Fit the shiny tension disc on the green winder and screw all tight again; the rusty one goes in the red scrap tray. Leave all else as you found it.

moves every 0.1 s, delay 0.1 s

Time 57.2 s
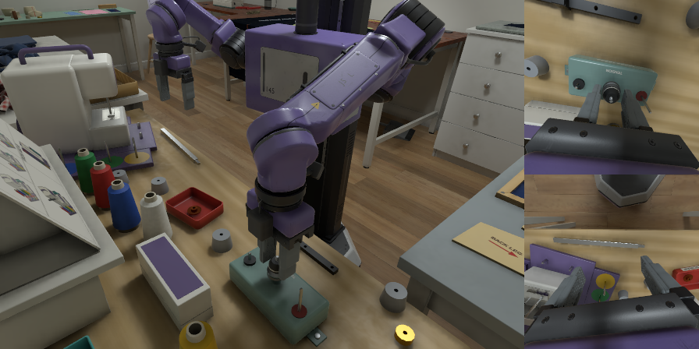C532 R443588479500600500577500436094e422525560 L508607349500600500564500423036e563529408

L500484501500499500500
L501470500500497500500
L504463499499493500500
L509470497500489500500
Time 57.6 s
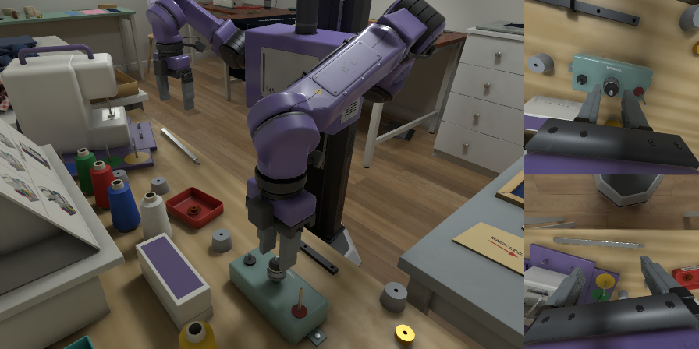C532 R443588479500600500577500436094e422525560 L508600349500600500566500425036e563528409

L522489492500485500500
L537509486500482500500
L550524482500480500500
L556530480500479500500e529507493
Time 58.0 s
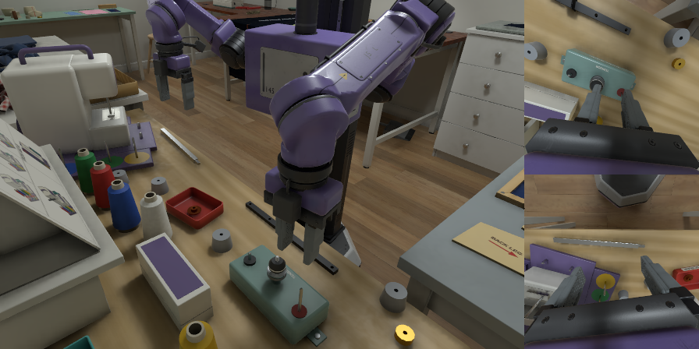C532 R442588479500600500577500436094e422525560 L518598346500600500580500440036e567525411

L558532479500478500500
L559532479500478500500
L558532479500478500500
L556531480500479500500
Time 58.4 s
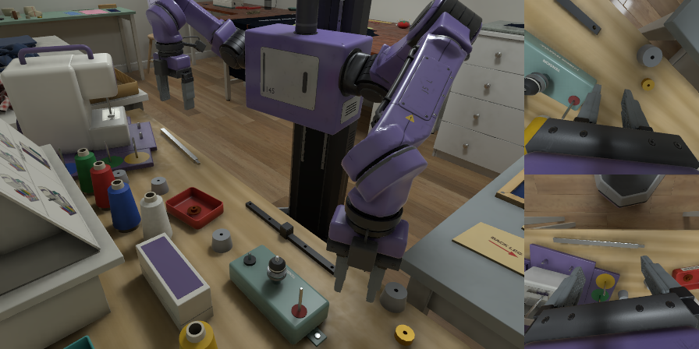C532 R443588479500600500577500436094e422525560 L540610338500600500594500465036e577528408

L546525483500483500500
L534518488500488499500
L518510493499493499500
hold
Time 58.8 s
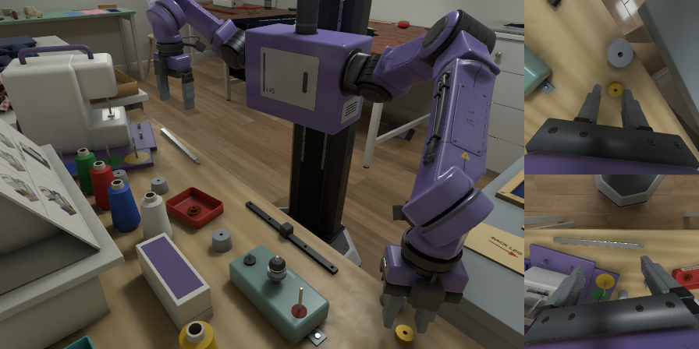C532 R443588479500600500577500436094e422525561 L556619332500600501599500485036e583533405

hold
hold
hold
L500507500
L500515500
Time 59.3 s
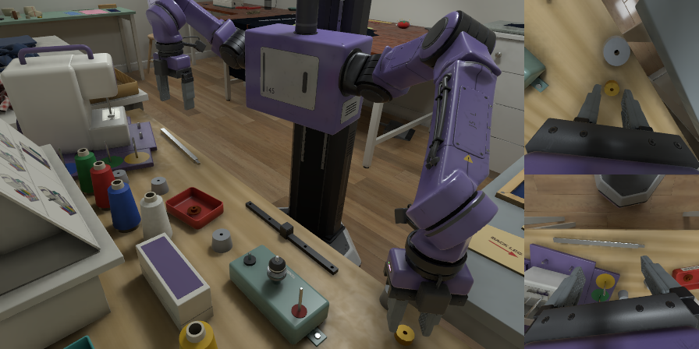C532 R443588479500600500577500436094e422525560 L557619331500600500599500486036e583534405

L500518501
L500515500
L500508500
L500503500
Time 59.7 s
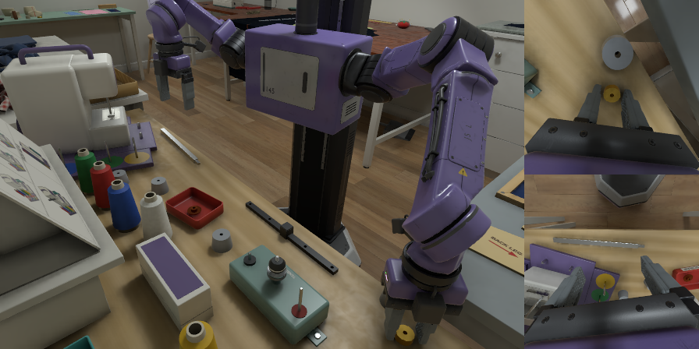C532 R443588479500600500577500436094e422525560 L557625331500600500599499486036e583536404

hold
L500500501500500500479
hold
hold
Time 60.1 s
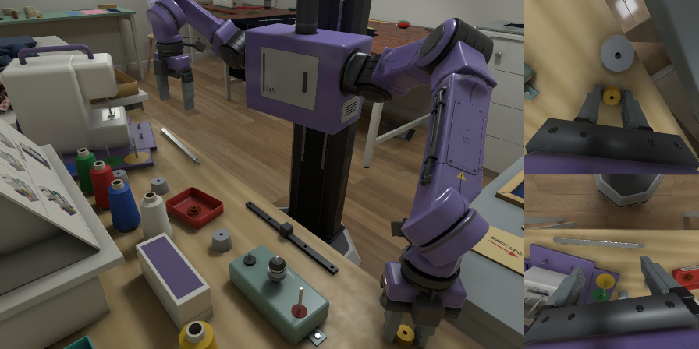C532 R443588479500600500577500436094e422525560 L557626331500600500599499486027e583536404

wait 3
L499489500500495500500e503497502
L495478501500488500500
L481469507500477500500
L465468513500468500500
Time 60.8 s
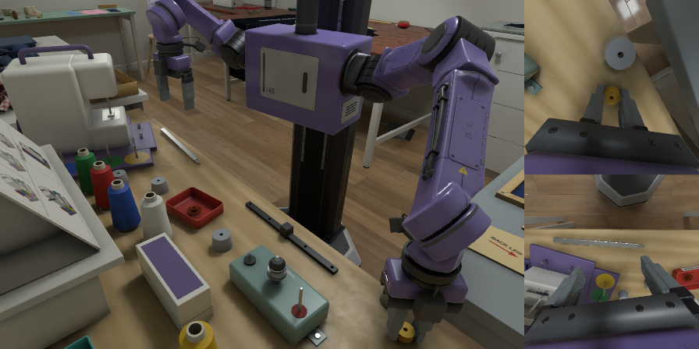C532 R443588479500600500577500436094e423525560 L556622331500600500600500493027e583535404

L451467518500460500500
L444467521500455500500
L442467522500453500500
L442467522501453501500
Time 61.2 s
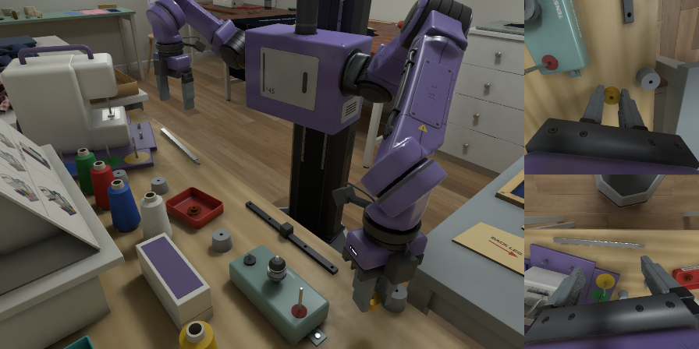C532 R443588479500600500577500436094e423525560 L540610337501600499592500540027e572525410

L442467521501454501500e462488518
L444468521500454501500e464492517
L452477518500458500500
L463490514500463500500
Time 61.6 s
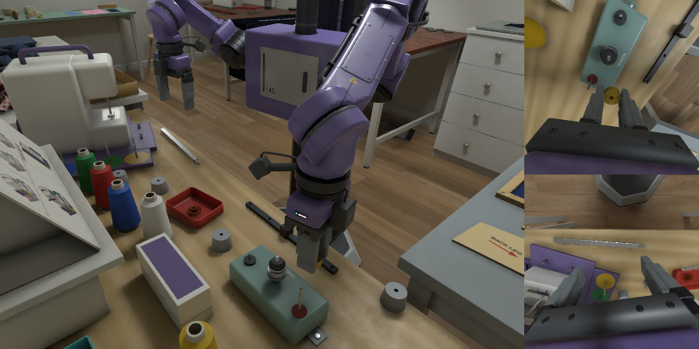C532 R443588479500600500577500436094e422525560 L521599345500600500558500581027e557520417

L478507508500470500500
L491518503500476501500
L499517500500485501500
L500508500
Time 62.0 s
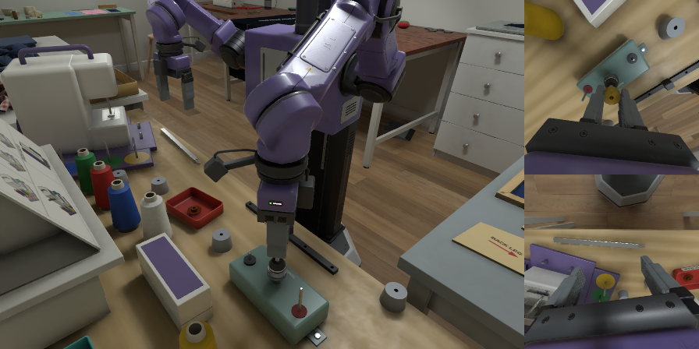C532 R443588479500600500577500436094e423525560 L508598349500600500512500599027e548521420

hold
hold
hold
L500501500
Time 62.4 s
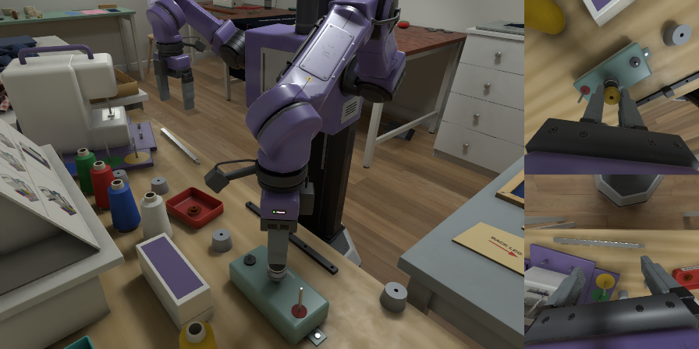C532 R443588479500600500577500436094e423525560 L508600349500600500507500600027e548522420

L500502500
L500504500
L500505500
L500505500
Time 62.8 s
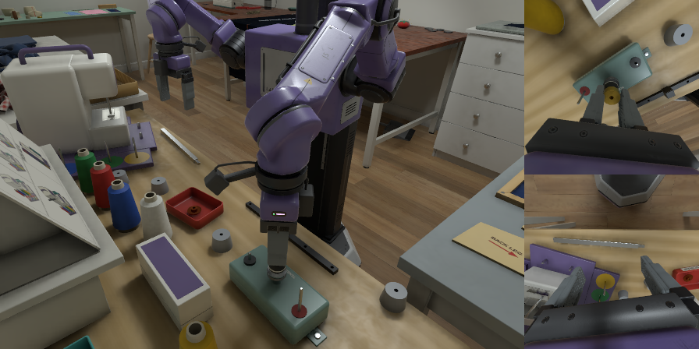C532 R443588479500600500577500436094e423525560 L508601349500600500507500600027e547522420

L500504500
hold
L500501500500504500500
L500501500500525500500
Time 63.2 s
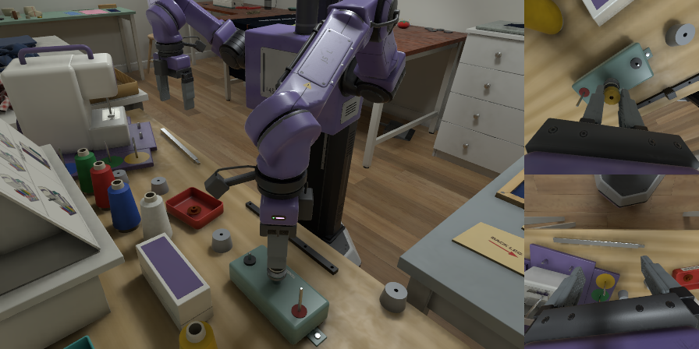C532 R443588479500600500577500436094e423525560 L508602349500600500507500600027e547522419

L500501500500548500500
L500501500500564500500
L500501500500568500500
L500501500500568500500e519504488
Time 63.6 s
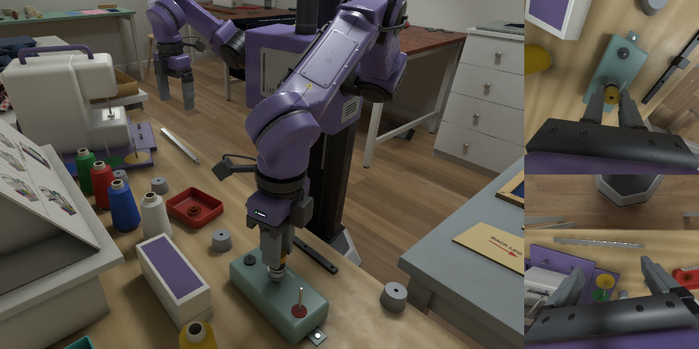C532 R443588479500600500577500436094e423525560 L508602349500600500564500577027e550523417

L500501500500568500500
L500501500500569500500
L500501499500569500500
L500501499500568500500
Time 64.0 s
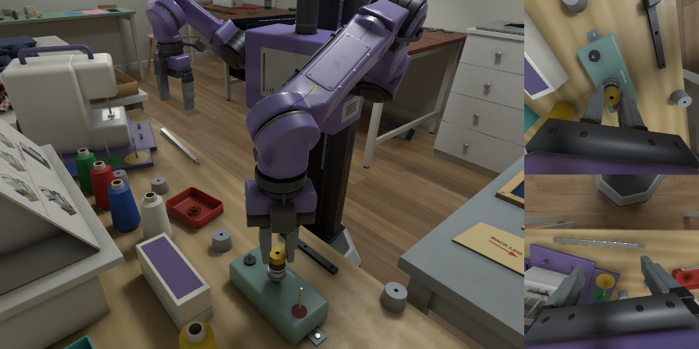C532 R443588479500600500577500436094e422525560 L508602349500600500600500498027e557524413

L499501499500568500500
L499501499500568500500e517512488
L499501500500569500500
L499501500500569500500
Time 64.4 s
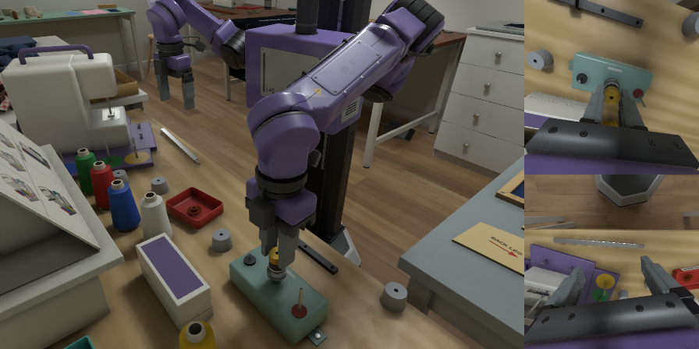C532 R443588479500600500577500436094e422525560 L508602349500600500561500421027e563527409

L499501500500569500500
L499501500500568500500
L499501500500568500500e511515491
L499501500500568500500
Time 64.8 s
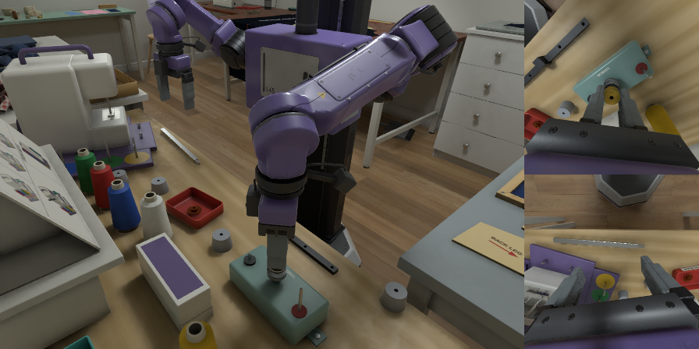C532 R443588479500600500577500436094e422525560 L508602349500600500476500403027e568532406

L499501500500569500500
L499501500500569500500
L499501500500569500500
L499501500500568500500e507515493
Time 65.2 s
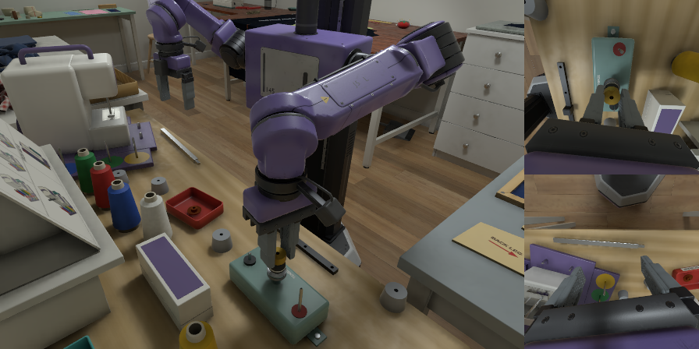C532 R443588479500600500577500436094e423525561 L508602349500600500409500458027e572537403

L499501500500568500500
L499501500500568500500
L499501500500565500500
L500501500500544500500
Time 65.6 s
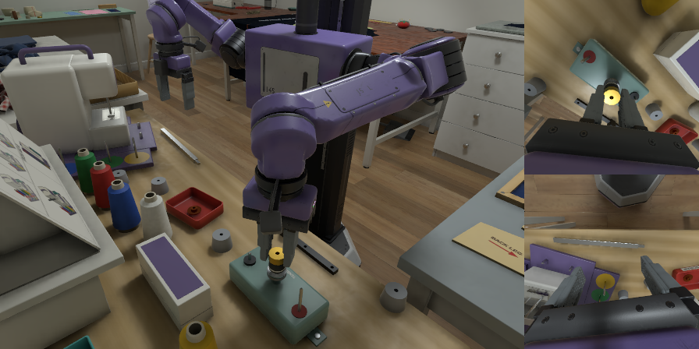C532 R443588479500600500577500436094e422525560 L508602349500600500410500545027e574542401

L500501500500520500500
hold
hold
L500501500500500500510
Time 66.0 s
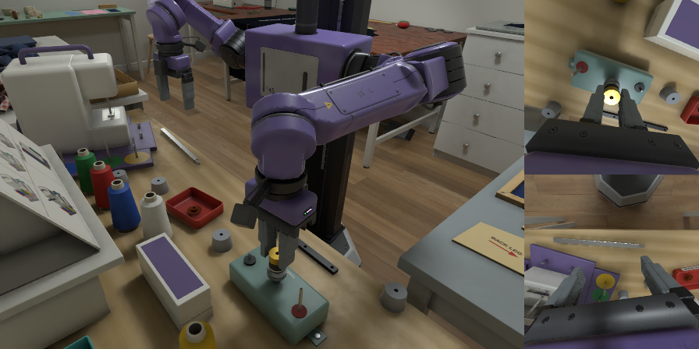C532 R443588479500600500577500436094e422525560 L508602349500600500426500568027e575544400

L500501500500500500508
L500500500500496500500
L499500501500475500500e499498501
L499499501500452500500
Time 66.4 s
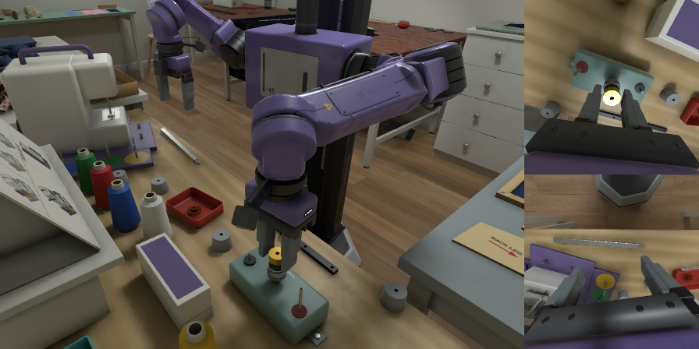C532 R443588479500600500577500436094e422525560 L508603349500600500424500565035e575544400

L500500500500436500500
L500499500500432500500
L500499500500431500500e495488505
L500499500500432500500
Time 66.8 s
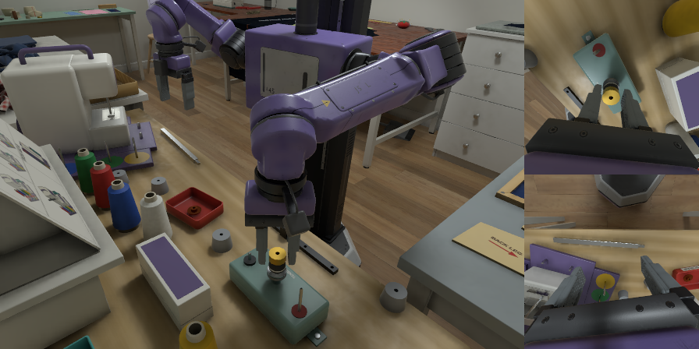C532 R443588479500600500577500436094e423525560 L508603349500600500401500490035e573540402

L500500500500432500500
L501500500500432500500
L500499500500431500500e491488507
L500499500500431500500
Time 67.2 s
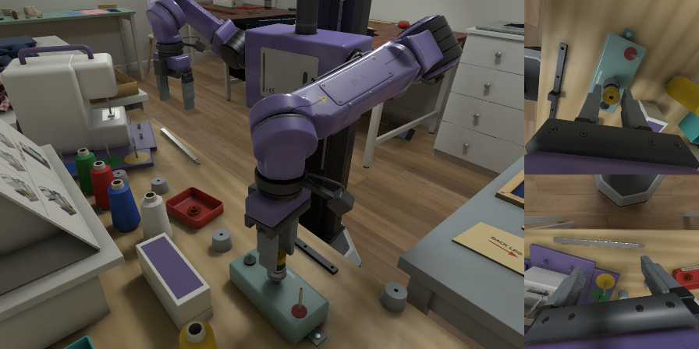C532 R443588479500600500577500436094e423525560 L508603349500600500446500416035e570535404

L500500500500431500500
L500500500500432500500
L500500500500432500500
L500499500500432500500e488490508
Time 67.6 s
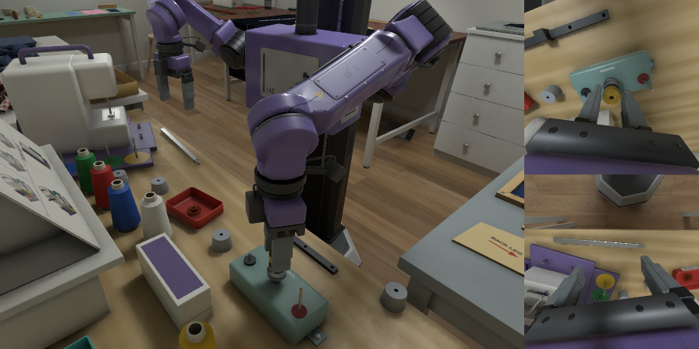C532 R443588479500600500577500436094e423525560 L508603349500600500532500405035e566530407

L500499500500432500500
L501500500500432500500
L501500500500431500500
L500499501500431500500
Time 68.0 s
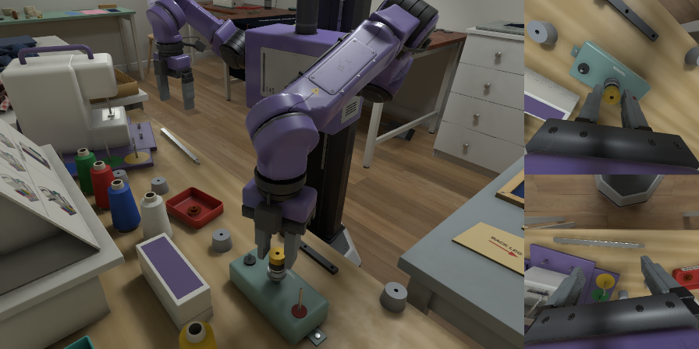C532 R443588479500600500577500436094e423525560 L508603349500600500594500466035e561526411

L500499501500432500500
L500500500500432500500e486495509
L500500500500432500500
L500500500500432500500
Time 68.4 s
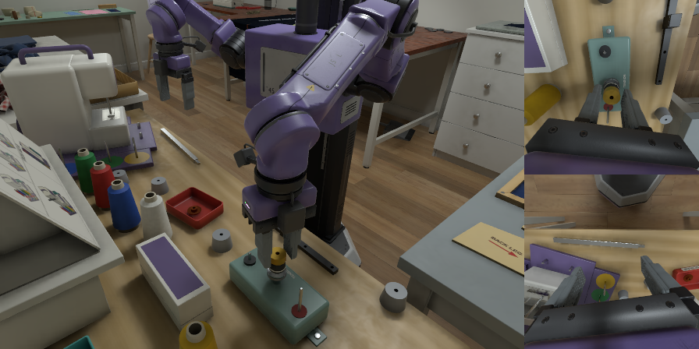C532 R443588479500600500577500436094e423525560 L508602349500600500585500553035e554523415

L500500500500432500500
L500500500499436500480
L500500500499456500500
hold
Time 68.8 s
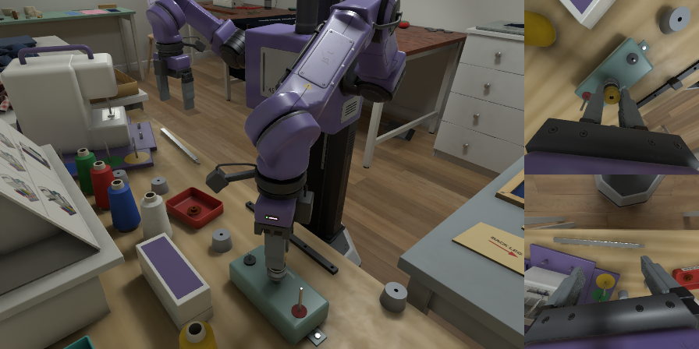C532 R443588479500600500577500436094e422525560 L508602349500600500516500599027e548522418

L500500500500495500500
L500500500500504500500
L500500500500525500500
L500500500500549500500
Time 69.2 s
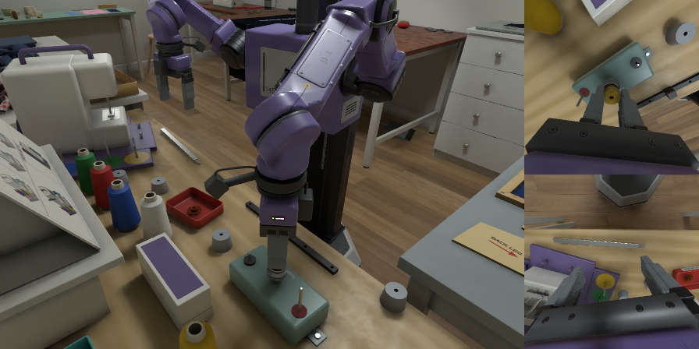C532 R443588479500600500577500436094e422525560 L508602349500600500511500599027e547522419

L500500500500564500500e518502490
L500500500500568500500
L500500500500568500500
L500500500500568500500
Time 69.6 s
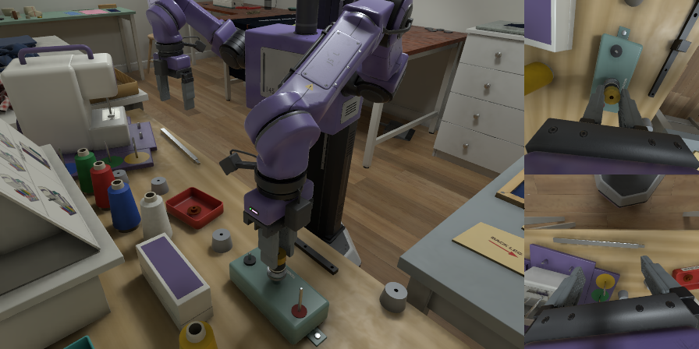C532 R443588479500600500577500436094e422525560 L508602349500600500579500561027e552523416

L500500500500568500500
L500500500501569500500
L500500500501569500500e518510487
L500500500500569500500
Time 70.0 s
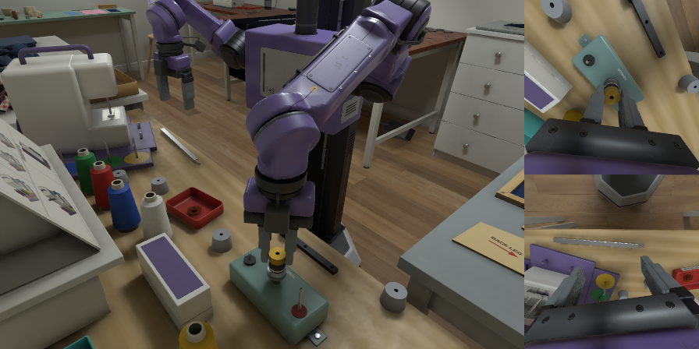C532 R443588479500600500577500436094e423525561 L508602349500600500597500476027e558525413

L500500500500568500500
L500500500500568500500
L500500500500568500500e514513490
L500500500500568500500
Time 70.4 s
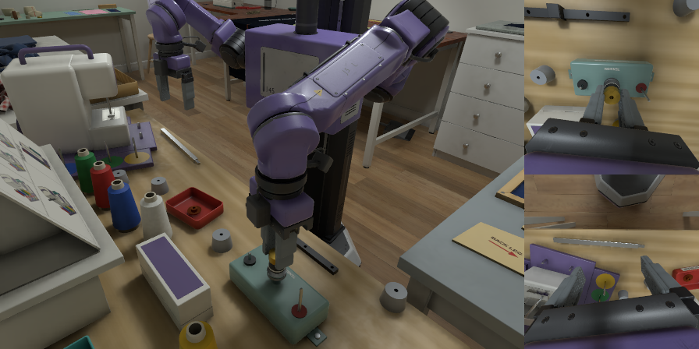C532 R443588479500600500577500436094e422525560 L508602349500600500542500409027e565528408

L499500500500568500500
L499500500500569500500
L499500500500569500500e510515491
L500500500500569500500
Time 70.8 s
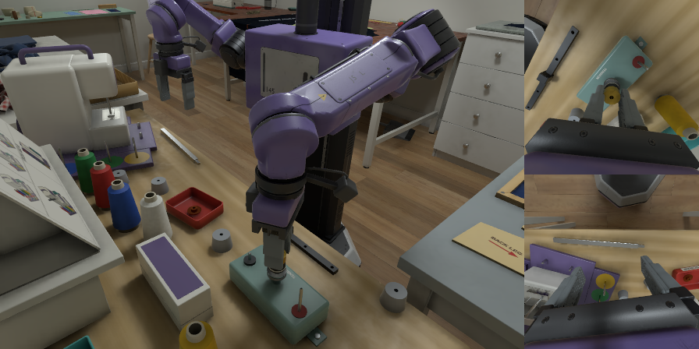C532 R443588479500600500577500436094e423525561 L508602349500600500455500411027e569533405

L500500500500568500500
L500500500500568500500
L500500500500568500500
L500500500500569500500e506515494
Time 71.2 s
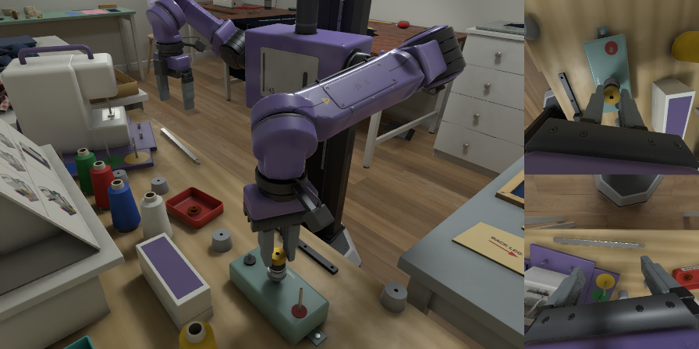C532 R443588479500600500577500436094e422525560 L508603349500600500402500480027e573538402

L500500500500569500500
L500500500500564500500
L500500500500543500500
L500500500500520500500
